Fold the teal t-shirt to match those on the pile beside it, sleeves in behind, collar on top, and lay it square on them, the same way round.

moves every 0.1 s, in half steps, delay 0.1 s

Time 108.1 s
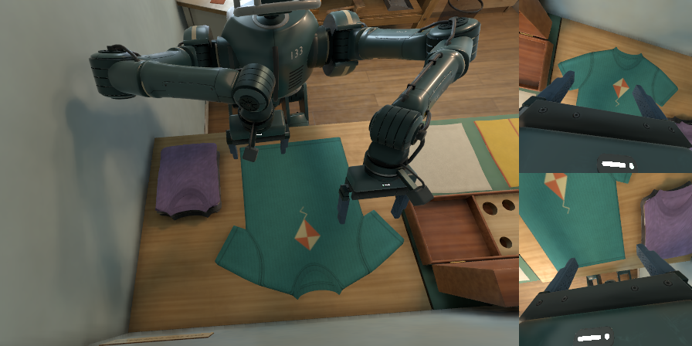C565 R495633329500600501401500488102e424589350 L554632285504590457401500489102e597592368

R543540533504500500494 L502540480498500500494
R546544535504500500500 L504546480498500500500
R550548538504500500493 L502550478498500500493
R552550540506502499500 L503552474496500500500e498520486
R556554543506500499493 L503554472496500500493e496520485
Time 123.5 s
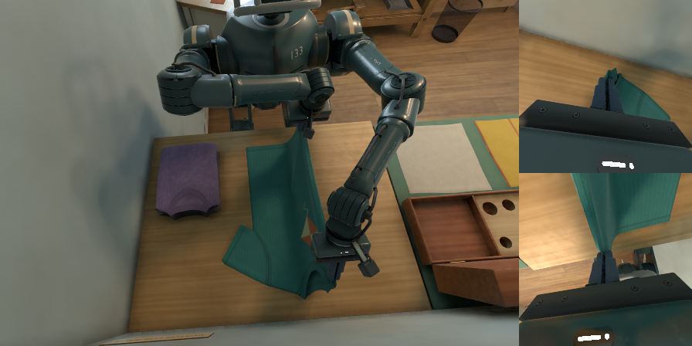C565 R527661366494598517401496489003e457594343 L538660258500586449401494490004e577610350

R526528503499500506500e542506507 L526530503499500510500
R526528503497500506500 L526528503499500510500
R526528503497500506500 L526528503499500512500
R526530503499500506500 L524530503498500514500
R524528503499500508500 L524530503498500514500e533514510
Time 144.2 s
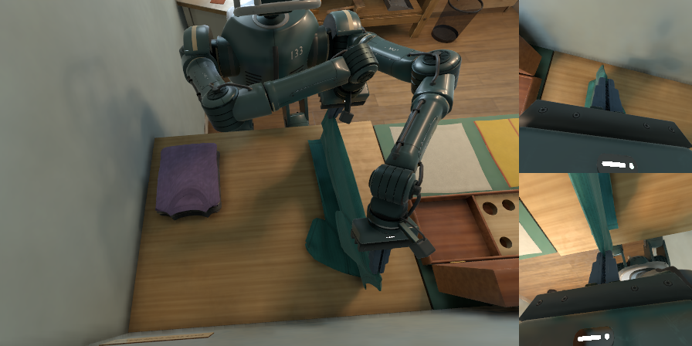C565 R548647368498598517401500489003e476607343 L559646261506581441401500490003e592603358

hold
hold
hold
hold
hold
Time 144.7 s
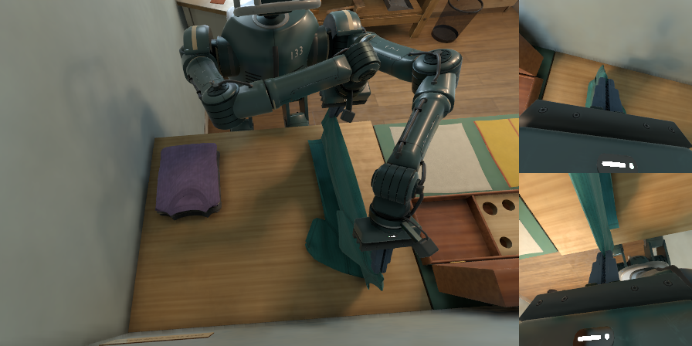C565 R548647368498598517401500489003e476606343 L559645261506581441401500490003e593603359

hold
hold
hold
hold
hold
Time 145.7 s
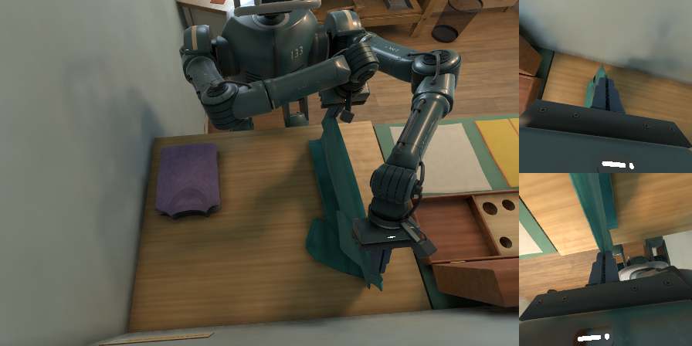C565 R547647368498599517401500489003e476607343 L558646260506581441401500489003e592603358

R478512498 L480510498
R478514498 L478514498
R476514497 L476516497e483498492
R476516499 L474516497
R476518499 L474516497
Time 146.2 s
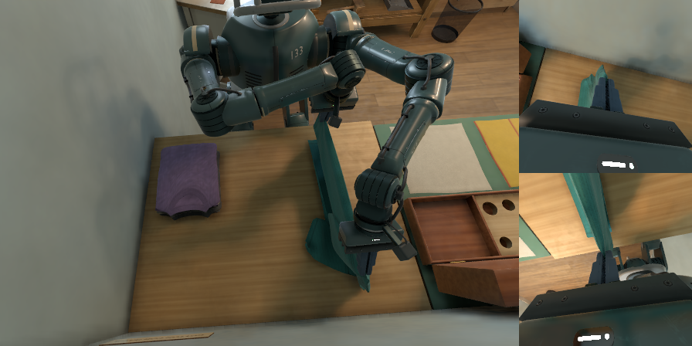C565 R541651367498599517401500490003e470609340 L552649260507581441401500489003e588603356

R474520497 L476522497
R474522497500500498500 L476522497
R474524497500500496500 L474524497500500498500
R474526497500500496500 L472526497
R474528497500500496500 L474528497498500496500
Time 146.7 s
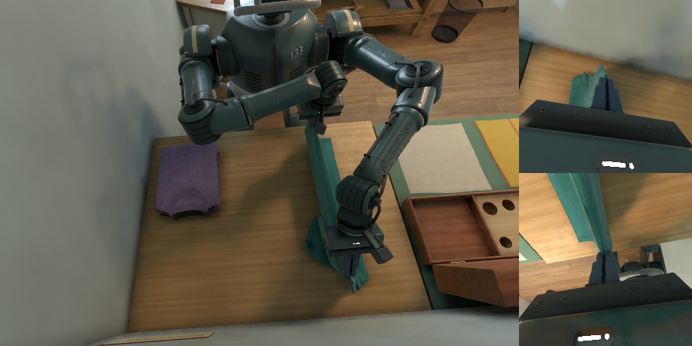C565 R534657366500599517401502490003e463612337 L545655259507581441401501489003e584605354

R474530497500500496500 L474528497
R472530499503500494500 L474530497498500496500
R474530497503500494500 L474530497500500496500
R474530497501498494500 L474530497500500496500
R476528497501498494500 L474530497498500496500e471510491
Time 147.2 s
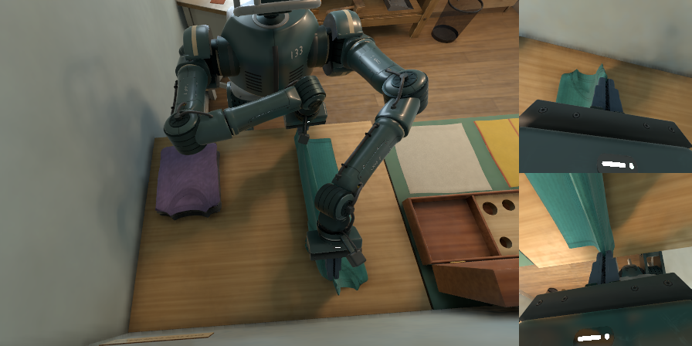C565 R526665366505598518401507490003e453618334 L538664258510580441401505489003e578609351

R474528497501500494500 L474530497498500496500e471508493
R474530497501502492500 L476528499501502494500
R476528497501500492500 L478528498501502494500
R478528498501500492500 L476528497499500494500
R478528498501500492500 L476528497499500494500
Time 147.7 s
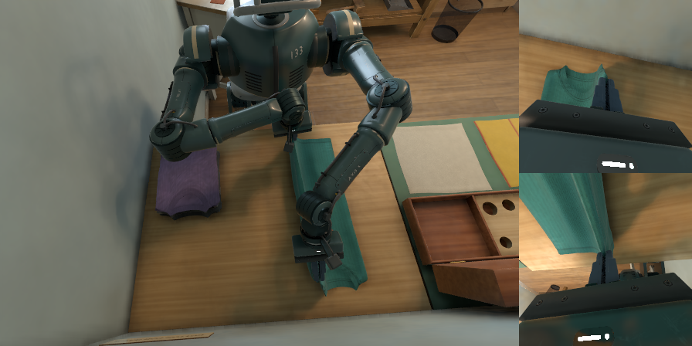C565 R520673365512597519402514489003e442624333 L531672257514579441401509490003e570613348

R476526499501500492500 L478526498499500494500
R478526500501500492500 L478526498
R480524498501500492500 L480524498498500496500
R480522498501500494500e465514506 L480524498501500494500
R480522498500500496500e469508505 L480522498500500496500
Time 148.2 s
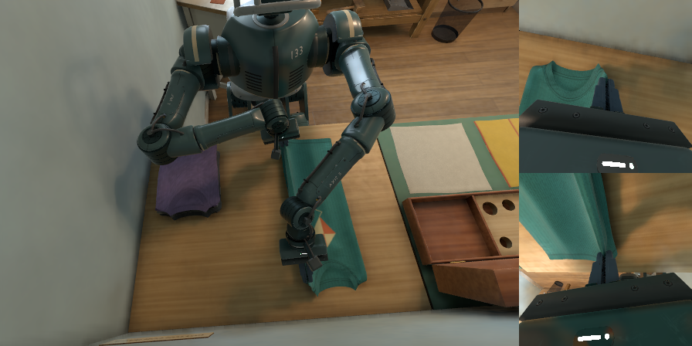C565 R514681364519596520403521490003e431631334 L525679257518578440402514489003e562618347

R482520498500500496500 L482518500498500496500
R484518498501500494500 L484518498
R486516498 L486514498500500498500
R488514499500500496500 L488514499500502498500
R492506499 L494508499
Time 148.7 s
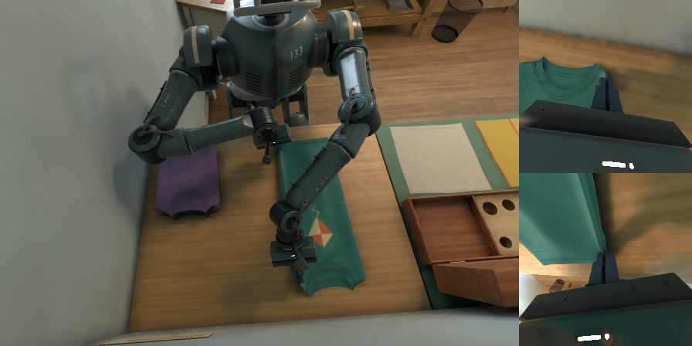C565 R509686364523595520404525490003e423634336 L520684257520577440402517489003e556622346

hold
hold
hold
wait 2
R502502500500500500527 L500500500500498500527
hold
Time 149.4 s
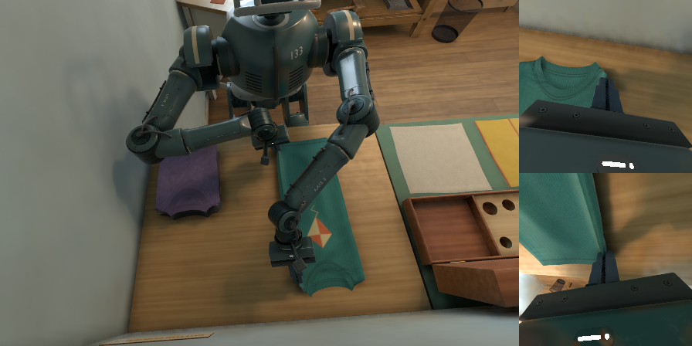C565 R508686364524595520404526490003e422635337 L520685256520577440402517490004e555623346

R500500502
hold
hold
hold
R496498498500500502500 L496498500
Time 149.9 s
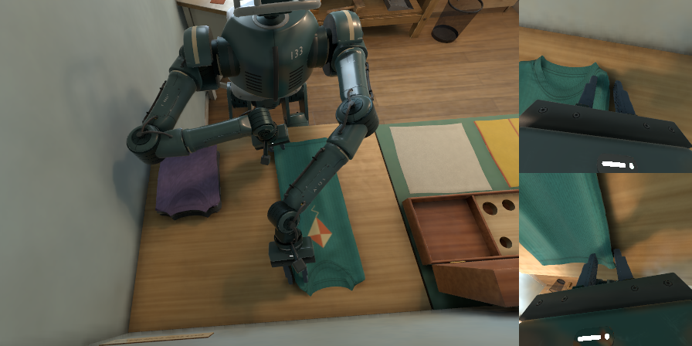C565 R508686364524595520404526490030e422635337 L520685256520577440402517489030e555623346

R490492499499500506500 L490492499
R486486498499500510504 L486488498500500502504
R484486498499500512500 L484486498500502504500
R484486498499500510500 L484486498500502504506
R484484498499500510500 L484486498500500504500
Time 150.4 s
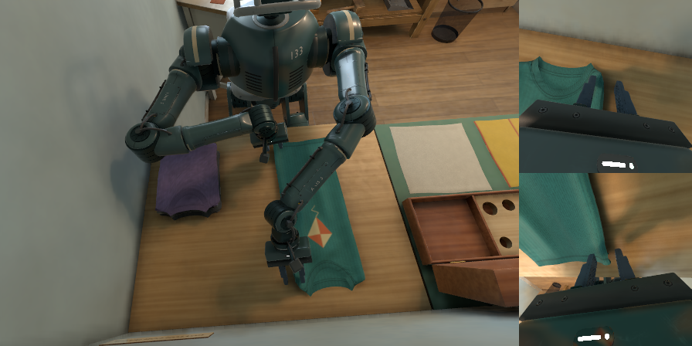C565 R505684363517597519402519490034e422632337 L517682256518578440402515490036e553623346

R488482499499500510505 L488480499500498504503e490486503
R494472499499500510500 L494470503501500508500
R498466500499500510503 L501464508503500510503
R502462498499500510500 L503460508505500513500
R502470498501500508500 L501468506503500510500
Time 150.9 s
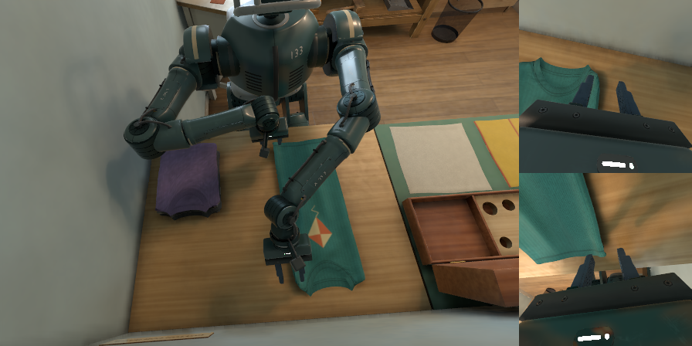C565 R503676363508598518401510490042e425626336 L515675257513579441401508490042e554618347

R500484498
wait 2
L500500500
hold
L502500502502502500500
L506500505502504498500
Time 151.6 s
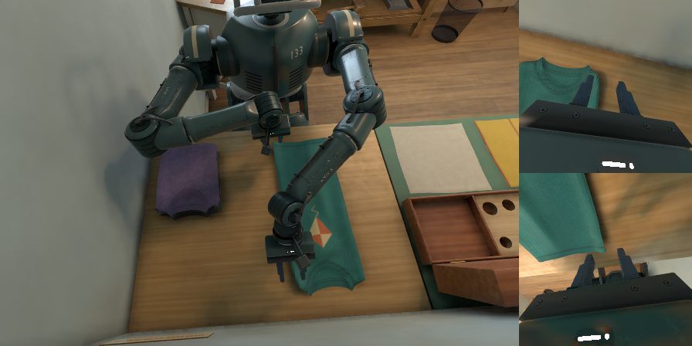C565 R503673363505598518401507490042e427623336 L515671258510580441401505490042e557616347

R500500498498500500500 L511500507502508498500
R500500496 L515500510504510498500
R500498496 L519498512504512496500
R500498496500500502503 L518498516504516496503
R500498496 L522498519506520497500
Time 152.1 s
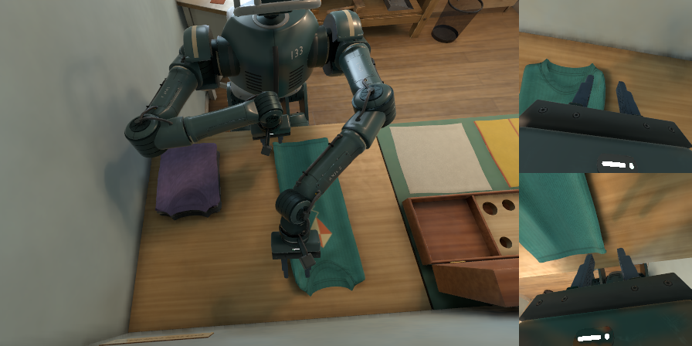C565 R503673362505598518401507490042e427623336 L518671260508582443400507498042e563615347

R500498496498500502500 L528500521509522495500
R501498494 L530500523509522495500
R501498494 L532498524509524495500e545486511
R501496492498500500500 L533498526509526495500
R501496492498500502503 L535500528509528493503
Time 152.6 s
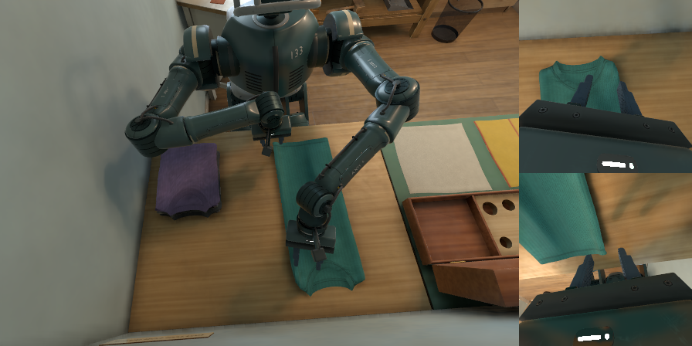C565 R503673361504599517401506490045e428623336 L526671266500585448403511519045e575612349

R501498494498500502500 L537500528511528493500
R501498494 L539498529511530493500
R501496492498500502500 L541498531511530493500
R501496492498500502503 L543500533511532493503
R501498492498500502500 L543500533511532493500
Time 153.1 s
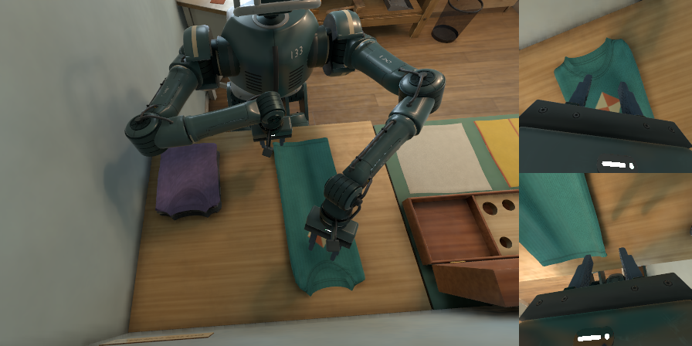C565 R504671359503599515401504490048e428622336 L536671274492590457413514547048e589611354

R501498492 L543500533511532493500
R501496492498500502500 L543498533511532493500e536498520
R501496492498500502503 L545498533513532493503
R501496492 L545498533513532491500
R501496492498500502500 L543500533511532493500
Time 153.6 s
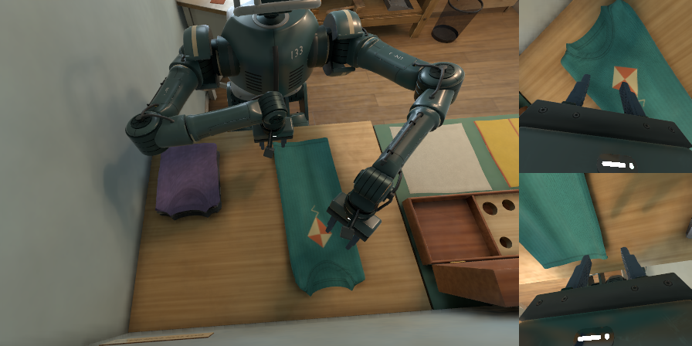C565 R504671357501599513401503490054e429621336 L548670283486595471432513572054e600612359

R501496492 L543498531511532493500
R501498494498500500500 L543498531511530493500
R501498494498500500500 L539498529509528493500
R501498494498500502504 L537498528509528493504
R501498494498500502500 L535498526509526493500e515498514
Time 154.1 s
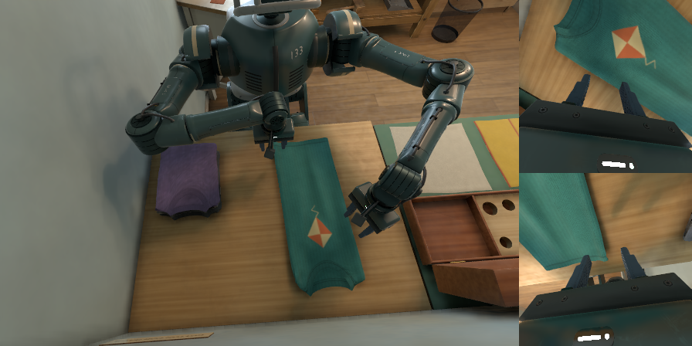C565 R504670355501599511401502489054e430620336 L560670292486598484457509590054e608614364

R501498494 L534498524509524495500e513494513
R501496494498500500500 L530498521509522495500
R501496494498500502500 L528500519507518495500
L524500519506516497500
R500500498 L520498516504514496500
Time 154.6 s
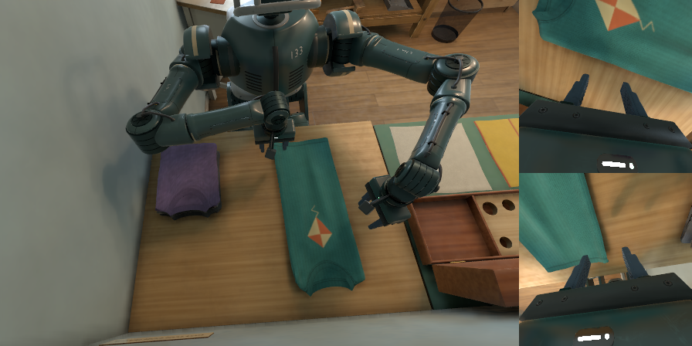C565 R504669353500600509401501490058e430619336 L569669298489599494479503598058e611613367

R500500496 L519498512504512496500
R500498496500500500503 L513500508502510498503
L509502505502506498500
hold
L502500502
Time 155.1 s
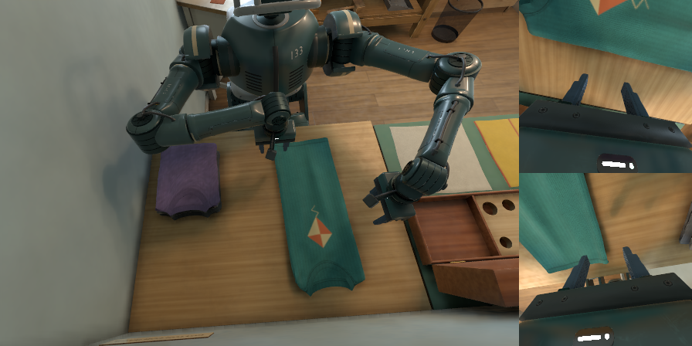C565 R504669352499600509401500490061e430619336 L573669302491600499489500599061e613614369

hold
hold
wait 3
L500498498
R500492500e500486502 L500492500e498488500
R500482500e500476502 L500482500e498478500
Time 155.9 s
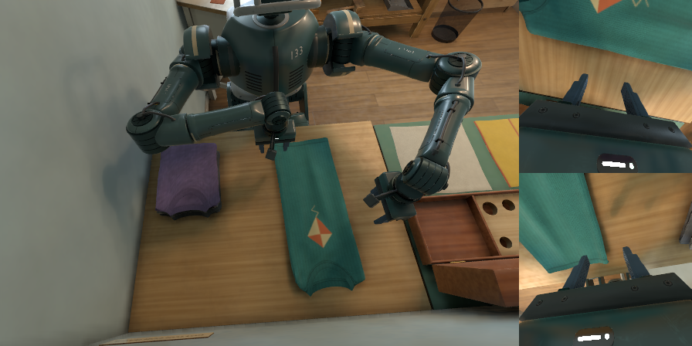C565 R504669352499600509401500489061e431619336 L573669302491600499489500599061e613613369

R500472500e500470500 L498472500e500472500
R500466500e500464500 L498464500e500464498
R500458500e500458500 L500458500e500458500
R500450500e500456500 L502450500e500456500
R500448500e500454500 L500446500e500454500
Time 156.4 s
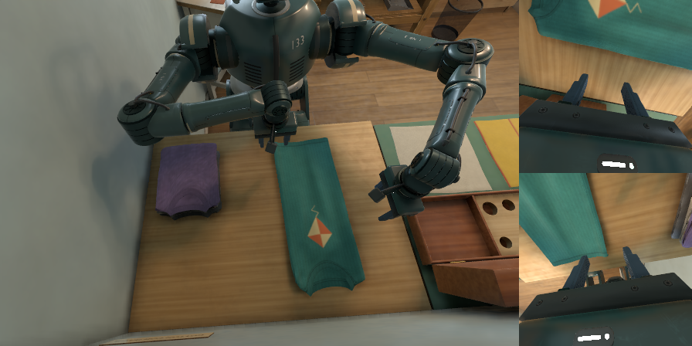C565 R504659352499600509401500490061e430610336 L573659302491600499489500599061e613605369

R500452502e500454500 L500450500e500454500
R500456500e500456500 L500458500e500456500
R500458500e500458500 L500460500e500458500
R500458500e500458500 L500458500e500458500
R500458500e500456500 L500458500e500458500
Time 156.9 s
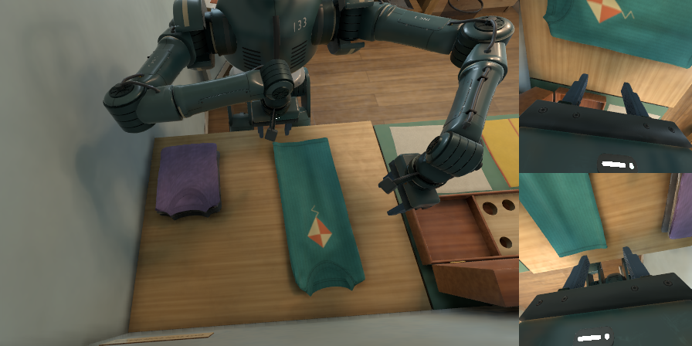C565 R504646352499600509401500489061e430597336 L573646302491600499489500599061e613592369

R500456500e500456500 L500458500e500456500
R500456500e500456500 L500456500e500456500
R500458500e500456500 L500456500e500456500
R500458500e500458500 L500458500e500458500
R500458500e500458500 L500458500e500458500
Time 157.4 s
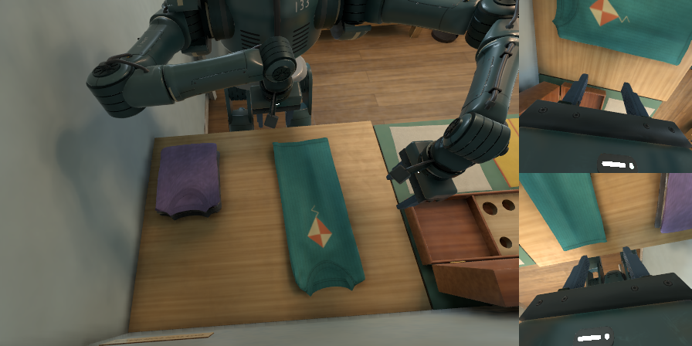C565 R504634352499600509401500490061e430585336 L573634302491600499489500599061e613580369

R500458500e500458500 L500458500e500458500
R500460500e500460500 L500460500e500458500
R500460500e500460500 L500462500e500458500
R500462500e500460500 L500460500e500460500
R500462500e500460500 L500460500e500460500
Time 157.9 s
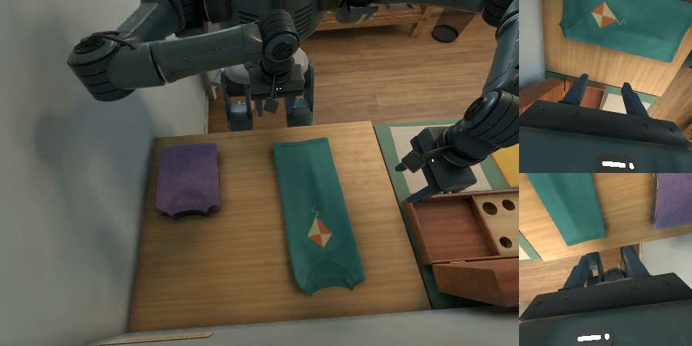C565 R504622352499600509401500490061e430574336 L573623302491600499489500599061e613569369

R500460500e500460500 L500460500e500460500
R500460500e500460500 L500460500e500462500
R500462500e500462500 L500462500e500462500
R500466500e500464500 L500468500e500464500
R500476500e500470498 L500476500e500468500
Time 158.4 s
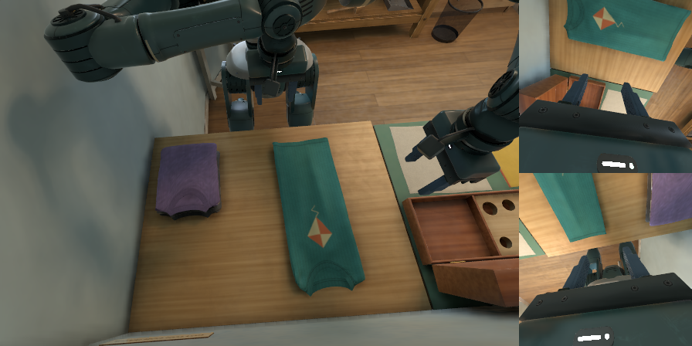C565 R504611352499600509401500490061e430562336 L573612302491600499489500599061e613558369

R500486500e500482498 L500486500e500482498
Le500490500
hold
hold
hold
hold
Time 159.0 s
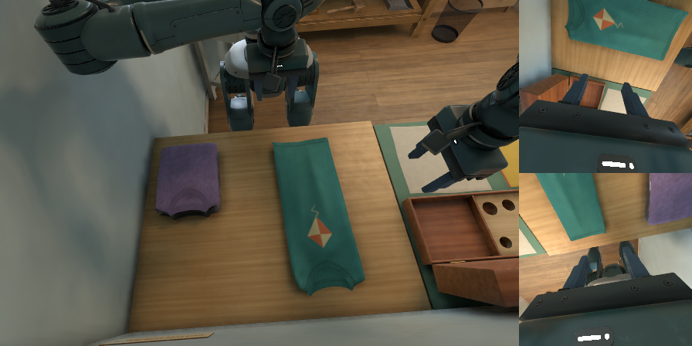C565 R504609352499600509401500490061e430558336 L573609302491600499489500599061e613553369

B497500500
B487500500
B474500500
R499498506498500500500 B465500500
B466500500
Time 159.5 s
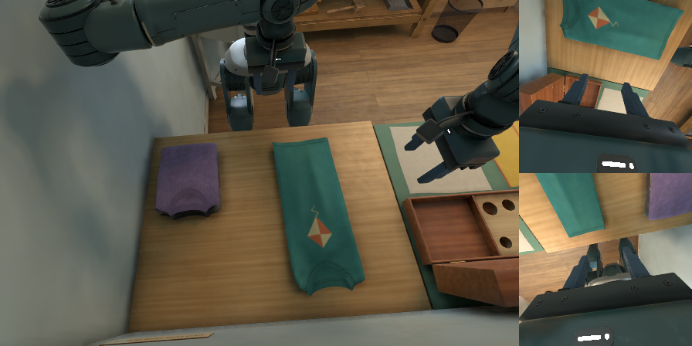C565 R504609360499600509401500490061e430558341 L572609309491600499489500599061e612553374

B477500500
R500500496
hold
hold
hold
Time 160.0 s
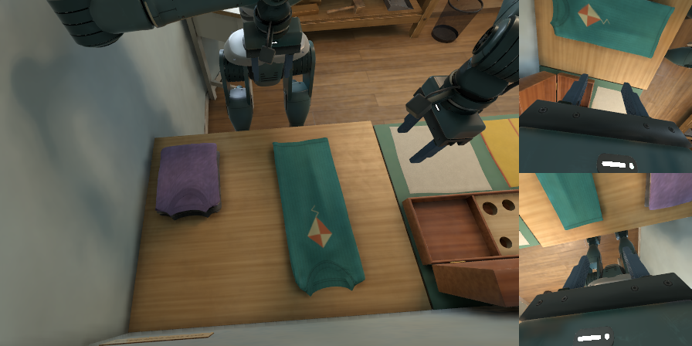C565 R503609367499600509401500490061e429558351 L572609317491600499489500599061e611553385

hold
hold
hold
hold
hold
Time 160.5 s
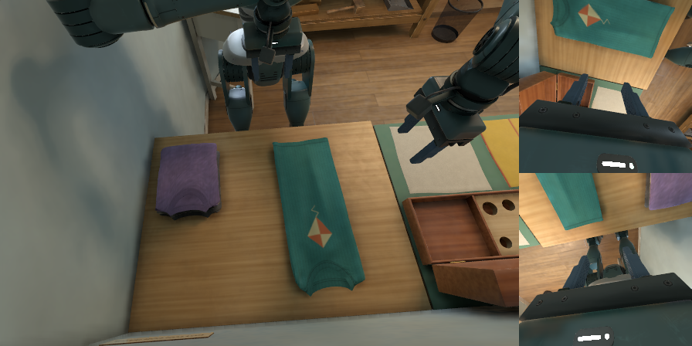C565 R503609368499600509401500490061e429558351 L571609317491600499489500599061e611553384

hold
R506502503504506496500
R517506506509514493500
R531508512515524488500
R545508515524534483500e498520498
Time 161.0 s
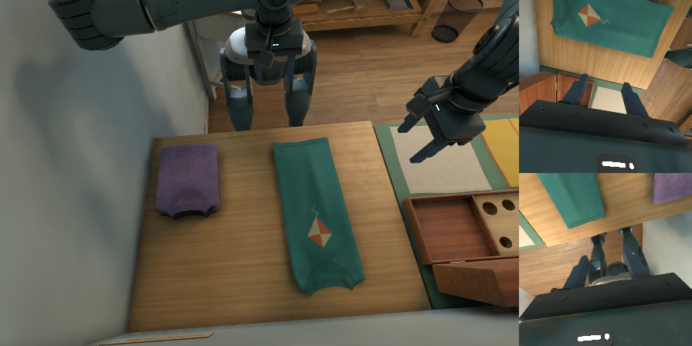C565 R505610369504599513400504497061e429559351 L571609317491600499489500599061e611553384

R557506514533546480500e496524498
R567504512541558478500e494534497
R578500507551568478500e496542498
R585494498559576478500e494548497
R589486480565582479500e492548501
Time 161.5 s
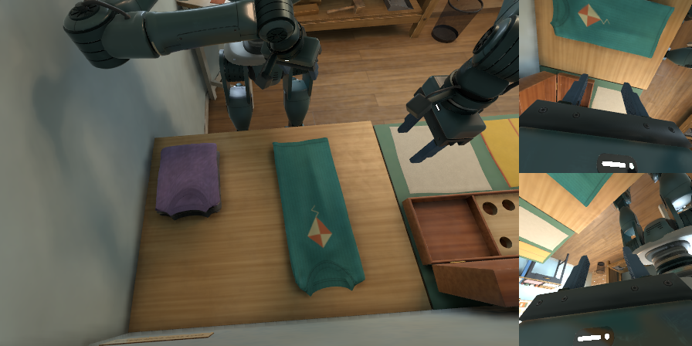C565 R523610372536585539415513552061e428568350 L571609317491600499489500599061e611552384

R591484460575588480500e492554503
R586482437583592481500e493556505
R574486412589594482500e489558509
R559496388595594483500
R539510370599592483500
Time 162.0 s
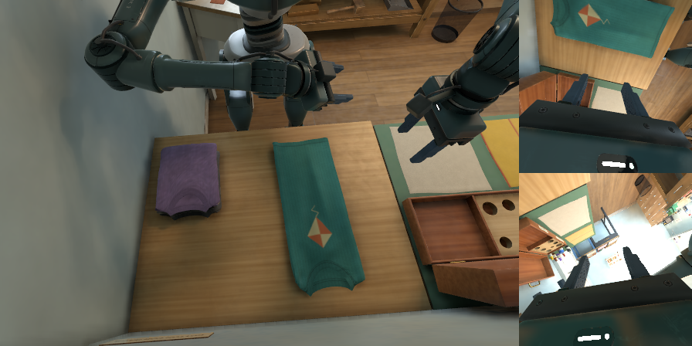C565 R546606355583542536482461590061e427582351 L571609317491600499489500599061e611553384

R518528355601592483500
R497544351595588481500
R474562352589586480500
R453576362583580479500
R438584376575574476500
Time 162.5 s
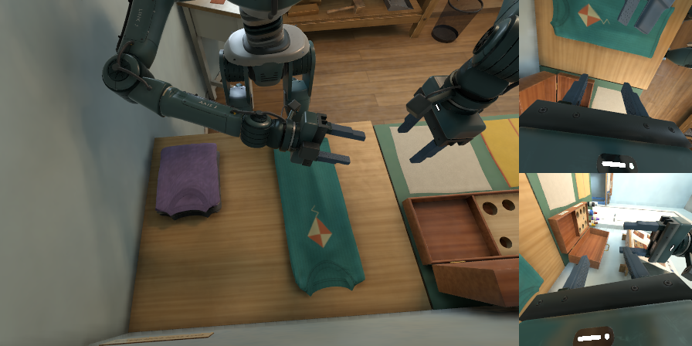C565 R547617316597516481519404518061e425597355 L571609317491600499489500599061e611553384

R431584396565568477500e492542521
R427584415555562480500
R433572436542552483500
R441564453534542488500e497518512
R453548467523532491500e497508506
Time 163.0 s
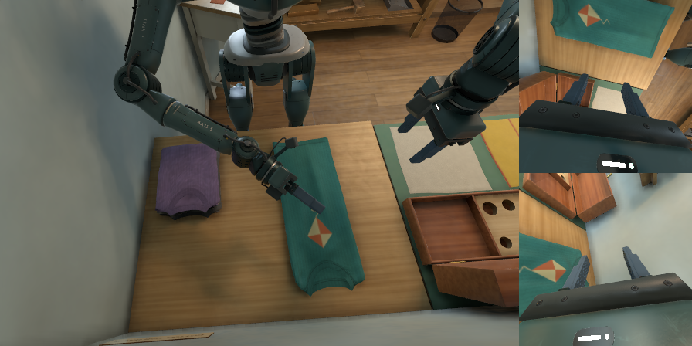C565 R528639292577521439493408460061e423608361 L571609317491600499489500599061e611553384

R470530481515520494500
R487514492
hold
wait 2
R502498498500502498500
R505492493503506494500
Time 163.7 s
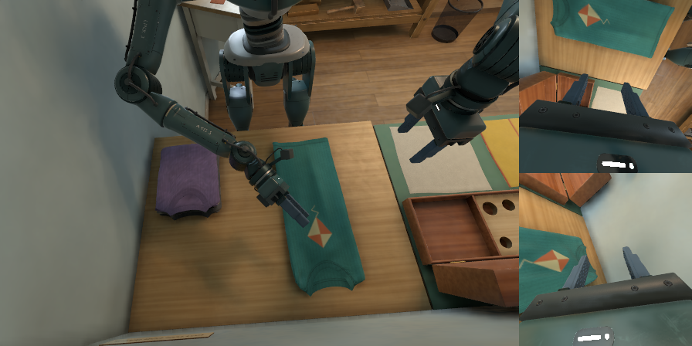C565 R523645288570524432485413453061e422610362 L571609317491600499489500599061e611553384

R508482485508514487500
R511470475511524475500
R512464467516534466500e536516500
R508460463523542458500
R502458462528550451500
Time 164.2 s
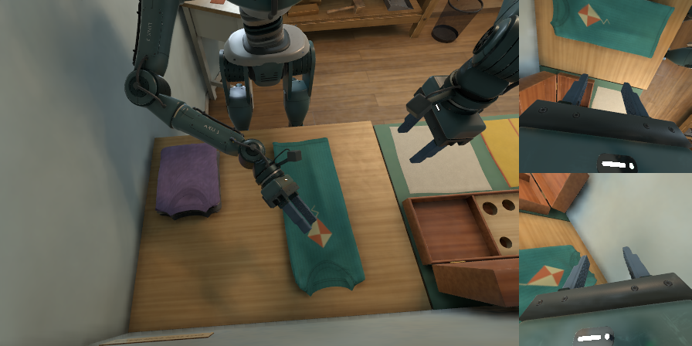C565 R525639283560519422461422451061e428613362 L571609317491600499489500599061e611553384

R494470467535556444500e560524507
R485482474541562436500e564522507
R472498481548570431500e569522512
R453522487557580422500e569518514
R436544497564590413500e567510512
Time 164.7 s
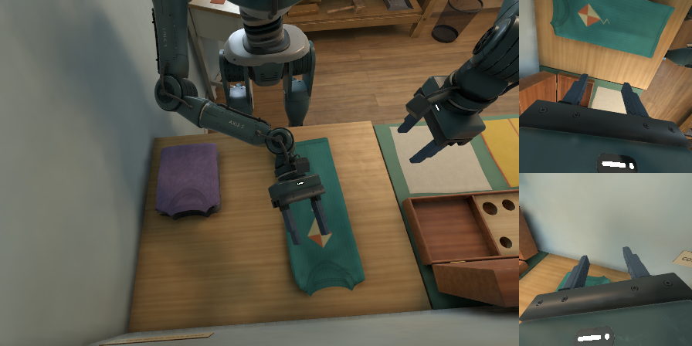C565 R522632275523527407407477470061e444619364 L571609317491600499489500599061e611553384

R437564519568594415500e561506511
R453576545569594421500e559502511
R474580570570590433500e555502512
R494572590569584443500e551500512
R509558598565574457500e543498513
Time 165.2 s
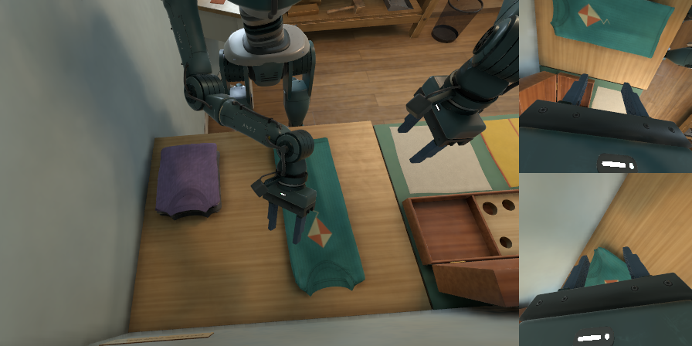C565 R509650283491579439430538561061e461621367 L571609317491600499489500599061e611553384

R517542595558560468500e537496510
R521530585551548478500e531498510
R518518569542536485500e523496507
R514510550529524491500
R507504527517514496500
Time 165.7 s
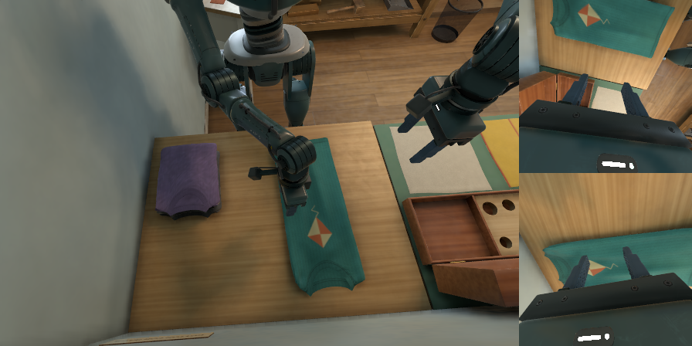C565 R513661307498600493483507598061e470620370 L571609317491600499489500599061e611553384

R503502508
R500500500
hold
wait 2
L500502500
L498506500
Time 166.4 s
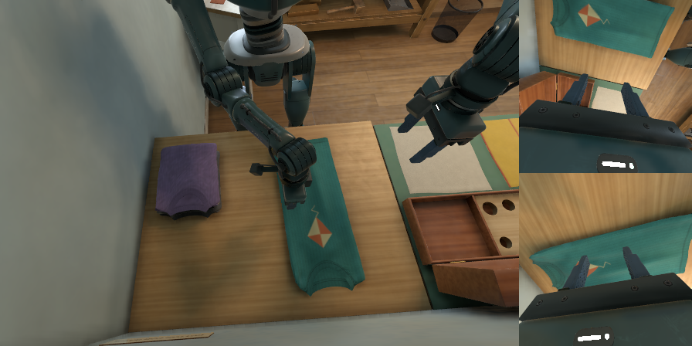C565 R514662311500600500490500599061e471620371 L571609317491600499489500599061e611553384

R500504500 L496514500
R500508500 L494528499
R500512500 L492540499
R500514500 L488550499500500502500
R500516500 L486560498
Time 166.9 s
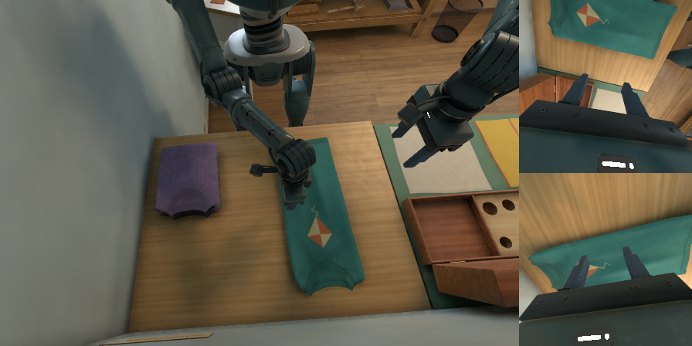C565 R514663311500600500489500599061e471620371 L570615317491600499489500599061e611555383

R500520500 L484568498e495522491
R500522500 L482576498500500502500e491526487
R500522500 L482580498e491534487
R500524500 L482584498500500502500e489536487
R500526500 L480586498
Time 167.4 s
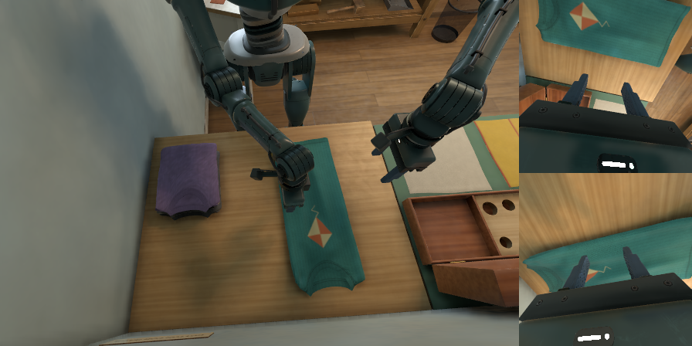C565 R514668310500600500489500599061e471621372 L566634316490599499489500599061e609563380

R500524500 L480586498500500502500
R500524500 L480588498
R500524500 L482584498498500502500
R500524500 L482582498e476538485
R500522500 L482576496500500502500
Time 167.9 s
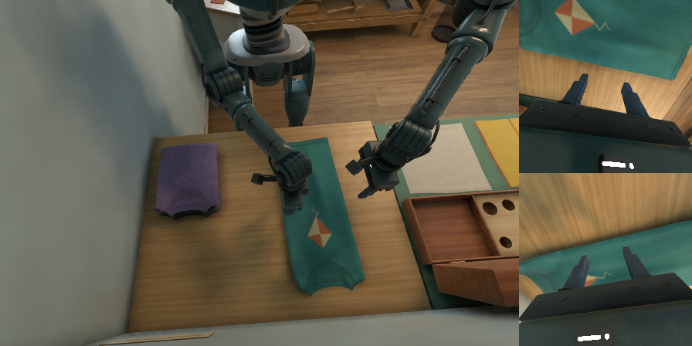C565 R514675310500600500490500599061e471622372 L560659316488599499489500599061e604576375

R500520500 L482570498
R500518500 L486564498
R500514500 L488552499498500502500
R500510500 L490542499
R500508500 L492530499
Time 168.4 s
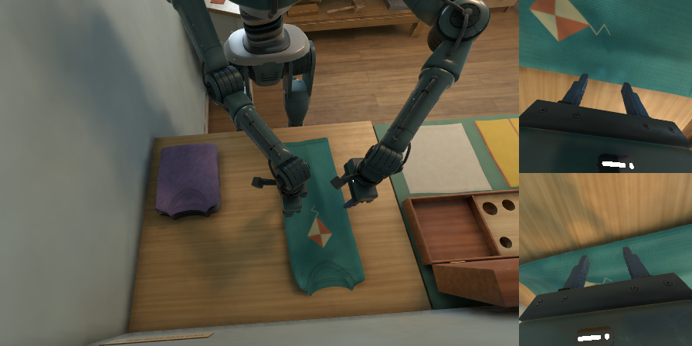C565 R514681310500600500489500599061e472621373 L556677315487599499489500599061e597587373

L496518498
R500502500 L498508500
L500502500
hold
hold
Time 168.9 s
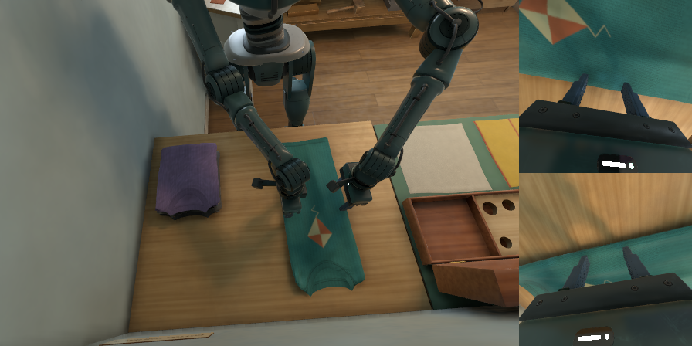C565 R514682310500600500490500599061e472621373 L555682315486599498489500599061e595590372

hold
hold
L500498498
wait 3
R500506500 L500506500
R502514500 L500512500
R502516500 L500516500
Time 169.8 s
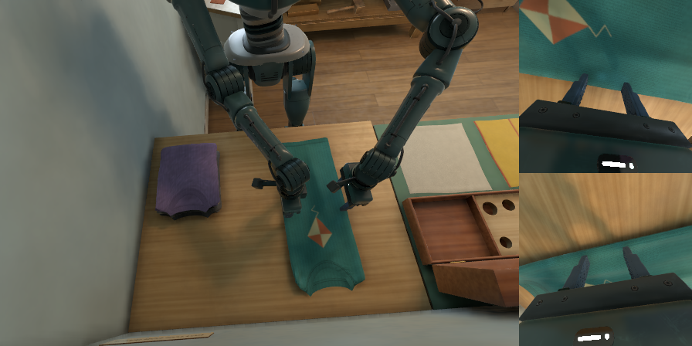C565 R514683310500600500490500599061e472621373 L555682315486599498489500599061e595590372

R502516500 L500516500
R502516500 L500516500
R502516500 L500516500
R502516500 L500516500e492504497
R500516500 L500514500
